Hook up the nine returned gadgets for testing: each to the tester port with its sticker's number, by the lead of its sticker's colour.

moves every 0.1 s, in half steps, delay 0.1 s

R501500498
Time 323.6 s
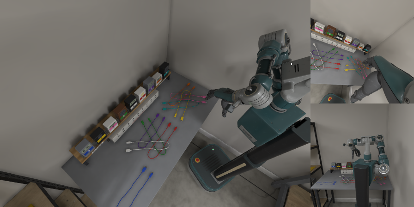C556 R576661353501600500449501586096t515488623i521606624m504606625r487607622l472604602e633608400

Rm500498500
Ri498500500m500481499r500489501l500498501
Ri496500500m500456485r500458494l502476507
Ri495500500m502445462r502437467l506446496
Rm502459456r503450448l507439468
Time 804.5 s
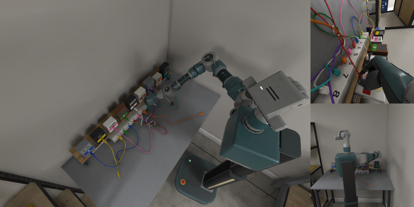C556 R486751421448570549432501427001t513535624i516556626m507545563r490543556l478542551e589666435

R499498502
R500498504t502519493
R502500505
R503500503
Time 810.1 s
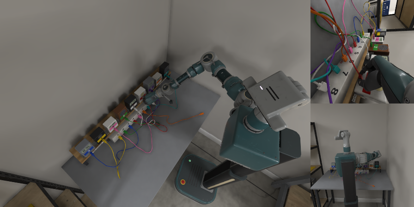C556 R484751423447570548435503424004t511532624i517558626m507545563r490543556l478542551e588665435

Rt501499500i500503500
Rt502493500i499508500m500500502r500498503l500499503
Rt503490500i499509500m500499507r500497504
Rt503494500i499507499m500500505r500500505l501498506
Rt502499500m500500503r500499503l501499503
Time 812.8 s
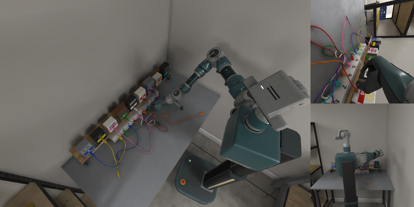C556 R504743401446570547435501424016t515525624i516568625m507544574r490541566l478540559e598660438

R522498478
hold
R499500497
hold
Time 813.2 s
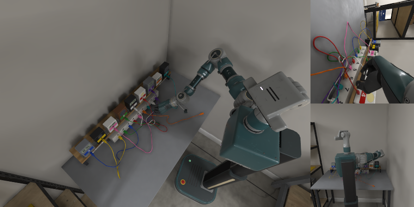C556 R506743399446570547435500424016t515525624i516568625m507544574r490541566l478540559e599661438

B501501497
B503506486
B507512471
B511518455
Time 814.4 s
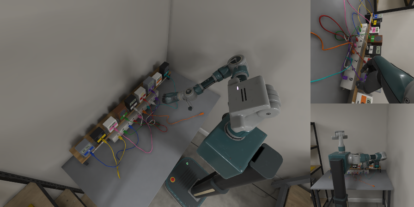C556 R526743423470570565409500458016t515525624i516568625m507544574r490541566l478540559e627661420

B508513466
B504507481
hold
hold
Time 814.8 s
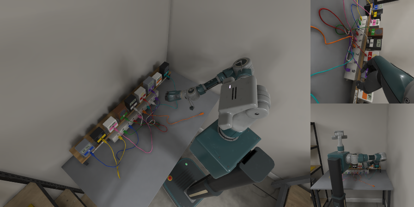C556 R530743426475570567407500464016t515525624i516568625m507544574r490541566l478540559e631661416

hold
hold
hold
R510504491500510500500
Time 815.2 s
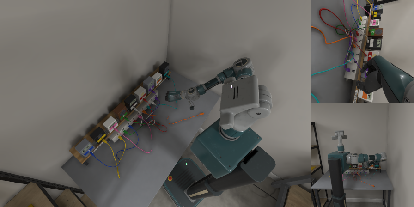C556 R530743426474570567407500464016t515525624i516568625m507544574r490541566l478540559e631661417

R525512486502520501500
R540522480502534501500
R555528477502546501500
R569534474502556501500e496546494
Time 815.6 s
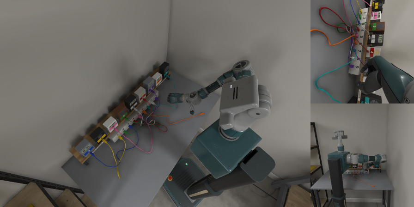C556 R539747422490569572401500487016t515525624i516568625m507544574r490541566l478540559e632668415

R579538469502562501500e493550495
R585536469502564501500e490554492
R591536472500564500500e494552489
R594534475498564499500e501546487
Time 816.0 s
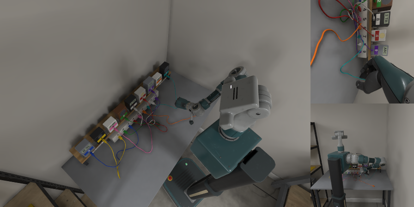C556 R558755417523569569405499532016t515525624i516568625m507544574r490541566l478540559e631679414

R598534477498562499500e506542485
R597532478498562499500e511536483
R595532478497560501500e516532481
R585528480499554502500e519524484
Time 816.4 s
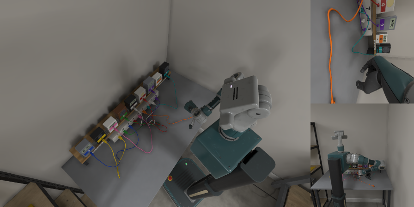C556 R580762411549570551428500570016t515525624i516568625m507544574r490541566l478540559e633687410

R573524484500546500500
R554518489498534499500
R535512493498522499500
R517504494500512500500
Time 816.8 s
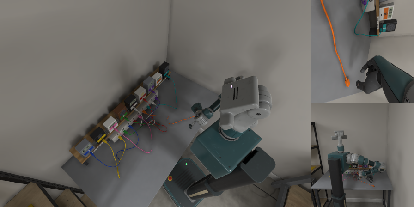C556 R593766408561571536448500586016t515525624i516568625m507544574r490541566l478540559e636689407

R506500496
hold
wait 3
R497500501
hold
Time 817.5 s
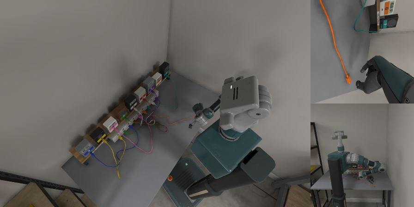C556 R594766408561571535450500587016t515525624i516568625m507544574r490541566l478540559e637690407

hold
hold
R508508497499508502500
R515520495497518503500
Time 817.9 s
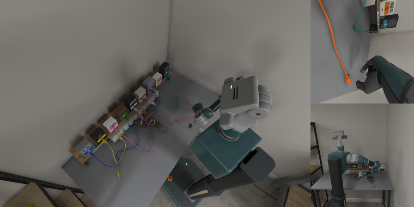C556 R594767409562571534452500588016t515525624i516568625m507544574r490541566l478540559e637690407

R520530493496524505500
R520536493497526507500
R513536494498518506500
R505532498
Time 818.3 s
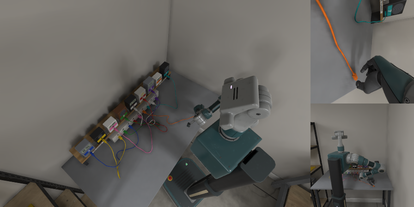C556 R598774407563574522467500594016t515525624i516568625m507544574r490541566l478540559e637693405

R501520498
hold
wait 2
R500500496t500505500i499497500
R498500495
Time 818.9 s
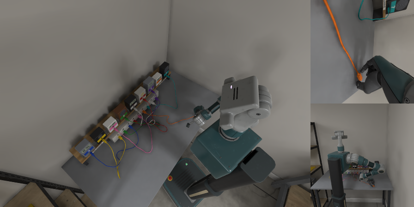C556 R598777407563574522467501594015t515525624i516568625m507544574r490541566l478540559e637694405

R496500494502498501500i500496500
R497502497t501504500i500496500
R499502497500498500500t501504500i500496500
Rt501504500i500496500
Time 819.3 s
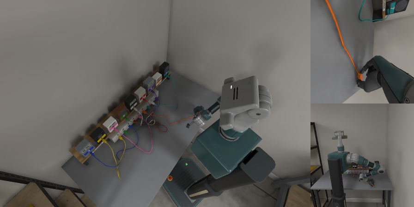C556 R598777407563574523466500594009t513530624i515565625m507544574r490541566l478540559e636695405

Rt502505500i501495500
Rt501505500i501494500
Rt501505500i501493500
Rt501505500i501492499
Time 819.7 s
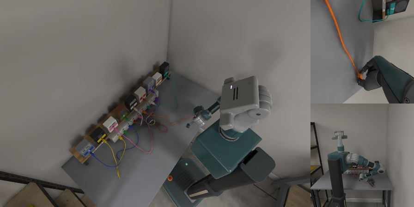C556 R598777407563574523466500594003t514535625i515562626m507544574r490541566l478540559e636695405

Rt501501500i501493499
Rt501507497i502489496
Rt502514495i503483494m500500497r500500497l501500498
Rt502519493i504479492
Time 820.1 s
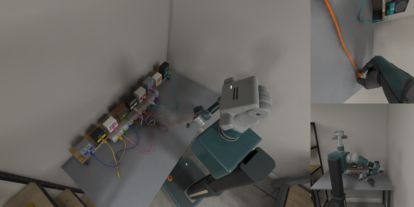C556 R597777407563574523466500594000t515537624i515560626m507544574r490541566l478540559e636695405

Rt502518493m500500497l501500497
Rm500500497r500500497
R499490497t503520492i504476490m500500497l500500498
R499474497t503520492i504474489m500500497r499500497l500500498
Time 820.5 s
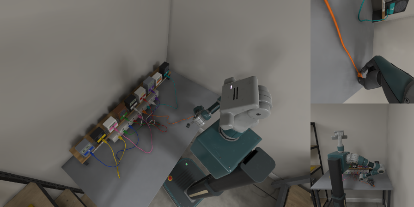C556 R598777407563574523466500594000t515538624i516560626m507544569r491540562l479540556e636694405

R489456506500492500500t503518493i504478491m500500497r499500497l500501498
R471444519500478500500t502511496i503485495m500500497l500501498
R452444533500466500500t501509497i501487496m500500497r500501497l500501498
R437454544500456500500m500500497l500501498
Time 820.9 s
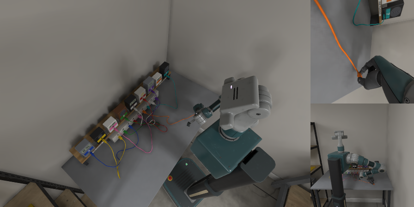C556 R593767411560574529456500590000t515537624i518560626m507544566r490540559l478541554e639688407

R429462549500450500500t502512496m500501498l500501498e507456514
R428466551500446500500t503515495i503485494r500501499e508454512
R428468551502444501500t503517494i503482493e512456507
R428468551504444500500t503519493i503480492r500502499
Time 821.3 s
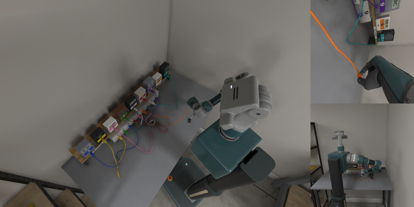C556 R578760422546575548427501568000t515537624i516559626m507545563r490542557l478542551e640679409

R427468548507442499500t503521492i503479492
R428470546508440497500t503523490i504477490
R430470545510440497500
R433470544512440498500
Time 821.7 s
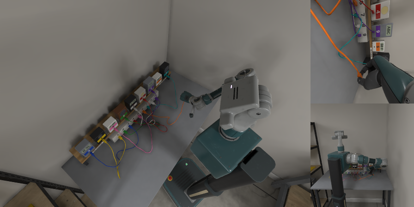C556 R561753434523571566405501532000t515537624i518559626m507545563r490543556l478542551e642673410

R434474542509440499500t504522491i500476489e502468505
R434478541506440500500t507521492i499476489
R433482538504438501500
R437488535499438502500t510521492
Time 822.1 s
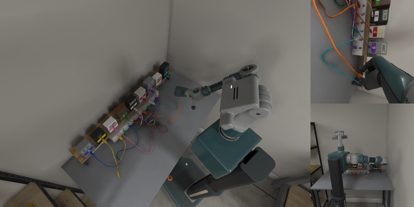C556 R546748444492567574401501488000t512538624i518559626m507545563r490543556l478542551e641667412

R438492531496440499500
R437496529493440497500i504477491
R436498526491440496500t504524490
R438498525491444494500t501523490
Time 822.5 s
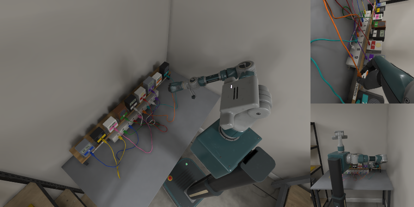C556 R531747451462570561416500446000t519537624i515559626m507545563r490543556l478542551e630665416

R449498520493452495500
R463498511495464496500
R479498504496478499500t499520492i504478491
R492496499498490499500t498513495i503484494m500500499
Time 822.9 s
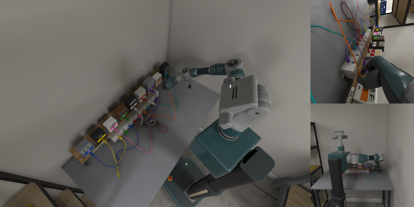C556 R521747455447573543437500423000t519538624i515559626m507545563r490543556l478542551e618666419

Rt497509497i502488496l500500499
hold
hold
R497500497
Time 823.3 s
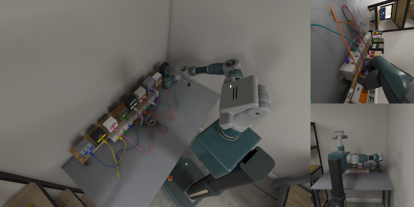C556 R520747455447574541438499421001t516536624i516559626m507545562r490543556l478542550e617666419

hold
R500500500
R502504512498494499500
R502508527494488500500
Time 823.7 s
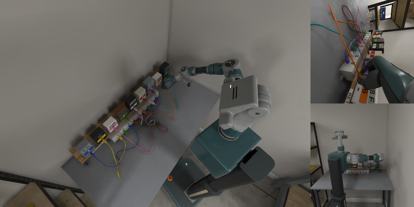C556 R520747455446574541439499421001t516536624i516559626m507545562r490543556l478542550e616667419

R499510536492486499500i502489497
R494510536492488499500
R490506524t500510497
R489500511500498500500
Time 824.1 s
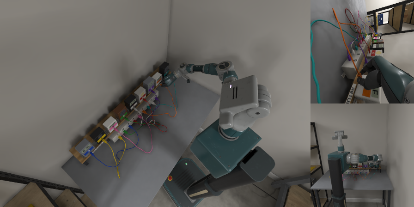C556 R519750463443576531446495416001t515536624i516559627m507545562r490543556l478542550e606672420

hold
hold
hold
hold
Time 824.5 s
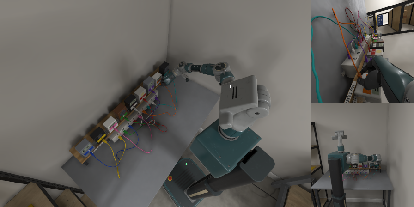C556 R518750464443576531447495416001t515536624i516559626m507545562r490543556l478542550e605672419

R498496499492500503500
R496494500484500507500
R496496500487500506500
R496498500
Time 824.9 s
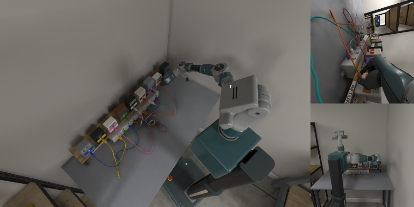C556 R518749464441576526447488416001t515536624i516559626m507545562r490543556l478542550e602675419

R497498501
R501498503
R503498503t501512496i501488495
R501500503t502514496i502486495
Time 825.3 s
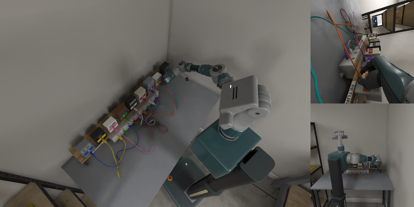C556 R518749465441576525447487416001t515536624i516559626m507545562r490543556l478542550e600676419

R498500499t502516495i502484494
R496500494t503517494i503482494
R494500493t503519493i504481493
R494500493503500499500t503520492i504480492
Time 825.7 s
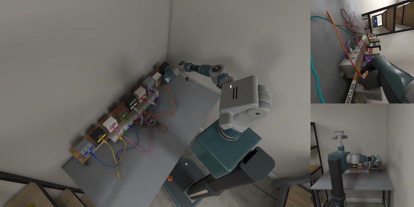C556 R518749465441576525447487416000t515537624i516559626m507545562r490543556l478542550e600676419

R495500496t502520492
R499500497
R500500500
R499500502
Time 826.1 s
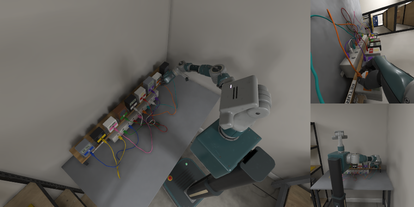C556 R518750466441576526447488416000t516537624i519559626m507545562r490543556l478542550e600676419

R498498499500498500500
R495496496501498498500
R493498495t504518493i500479491
hold
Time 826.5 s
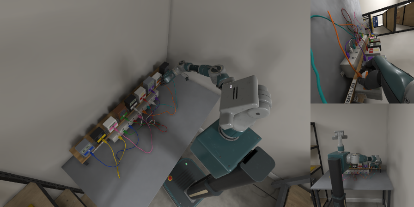C556 R518749466441577526448488416000t515537624i519559626m507545562r490543556l478542550e599676419

R495498496
hold
Ri504481493
hold
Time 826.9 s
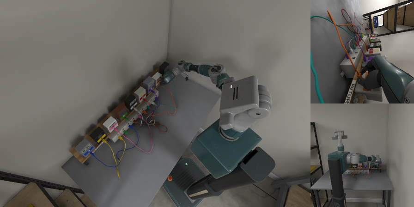C556 R517749466441577525448488415000t516536624i516558626m507545562r490543556l478542550e599676419

hold
Rt502520492i500480491
hold
hold
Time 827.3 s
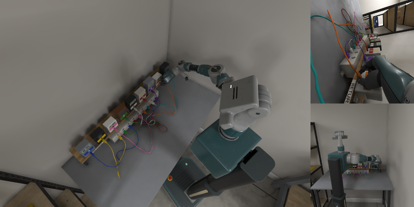C556 R517750466441577525448488416000t517537624i519559626m507545562r490543556l478542550e599676419

R495498496
R496496494
R496496494
hold
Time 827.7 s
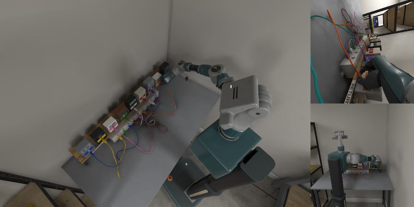C556 R517749466441577526448488416000t517537624i518559626m507545562r490543556l478542550e599676419

hold
R495498496
Rt502524490i502476489m500500501l501500501
R493498501502498501500t504531485i504468484
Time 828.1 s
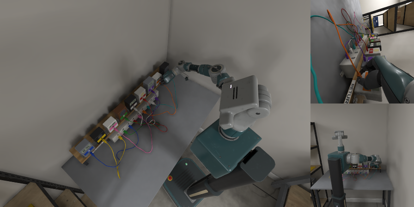C556 R517749466441577526448488416000t517537624i518559626m507545562r490543556l478542550e599676419

R490496504502496501500t504532484i505468483
R491494507499496502500t503533484
R491496507t502532484
R490500504506498496500
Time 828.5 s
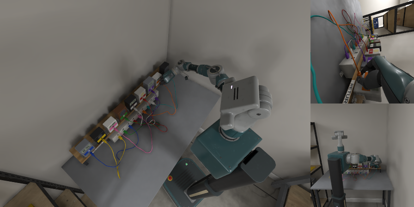C556 R517749466440577523450487414000t519538624i516559626m507545563r490543556l478542551e595677418

R490502504514498491500t501531485i507467483
R487498506514498493500
R488494508t499530485
R490500509493502508500
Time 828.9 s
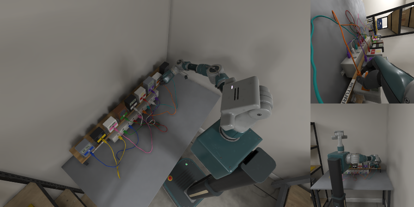C556 R516749466443578527452495412000t521539624i516559626m507545563r490543556l478542551e595675418

R492504510483502515500
R492504510487502510500
R488498508499502502500
R486498503511502494500
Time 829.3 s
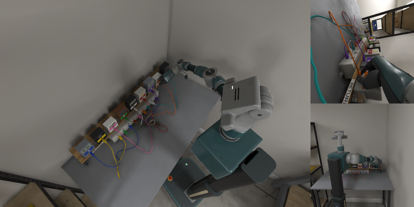C556 R516749467439577520453485413000t521540623i515561626m507545563r490543556l478542551e589680416

R486498503516502491500
R487496506504502501500
R490496509493502508500
R488502508502502501500
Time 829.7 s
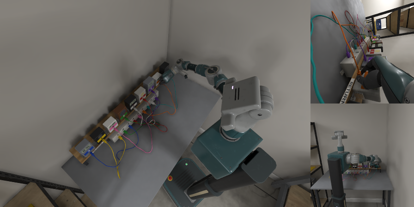C556 R516748467441577523452489413000t521540623i515561626m507545563r490543556l478542551e590679417

R487502506516504491500
R490498504
R493496506504502500500
R492500510491502507500
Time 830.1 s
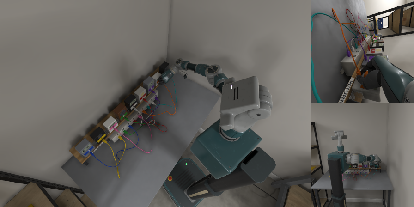C556 R515748468443578527452496413000t520540623i515561626m507545563r490543556l478542551e592676418

R492504510484502513500
R491500507493502508500
R489498506507502499500t499528486i507464482
hold
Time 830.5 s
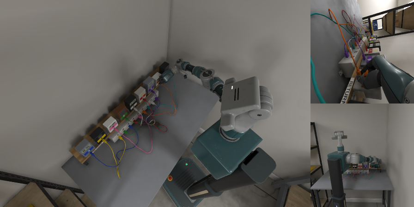C556 R515749468440577522453488413000t521541623i515562626m507545563r490543556l478542551e588680416

hold
hold
hold
R499500497500502500500
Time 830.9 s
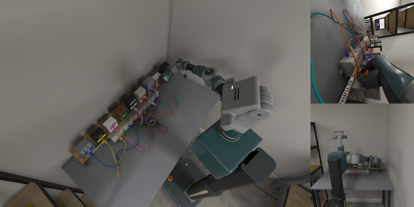C556 R515748468441577523452490413000t521541623i516562627m507545563r490543556l478542551e588679416

R498500495499506502500
R498500495499506502500
R500498494499504502500
hold
